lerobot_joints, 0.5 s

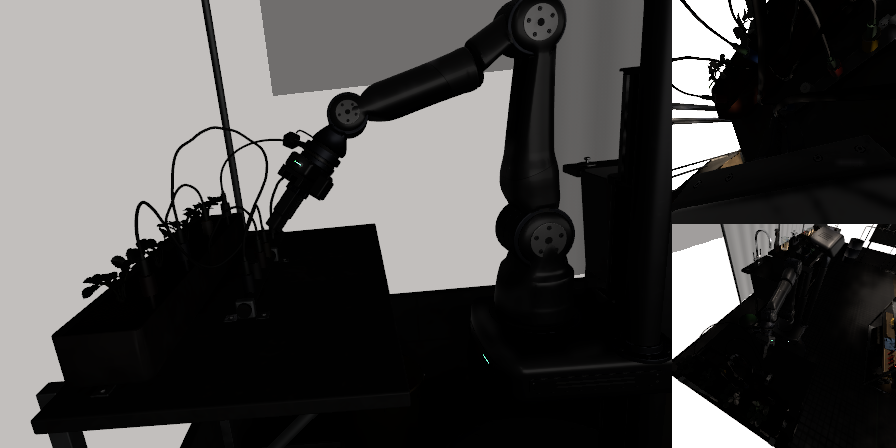R joints -5 7 98 14 35 19, 531 75 141, 64 20 -74, -23 -87 -43, 10. Torso joints 341. Base. Camera 379 865 348, 6 -96 -27, -99 -3 -11
{"j1.pos": -5.2, "j2.pos": 6.7, "j3.pos": 98.0, "j4.pos": 14.2, "j5.pos": 34.9, "j6.pos": 19.1, "grip.pos": 9, "t1.pos": 341.2, "forward.pos": 0.0, "left.pos": 0.0, "turn_left.pos": 0.0}

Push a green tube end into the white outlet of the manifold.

{"j1.pos": -10.9, "j2.pos": 15.8, "j3.pos": 90.7, "j4.pos": -21.7, "j5.pos": 38.2, "j6.pos": 36.3, "grip.pos": 0, "t1.pos": 341.2, "forward.pos": 0.0, "left.pos": 0.0, "turn_left.pos": 0.0}
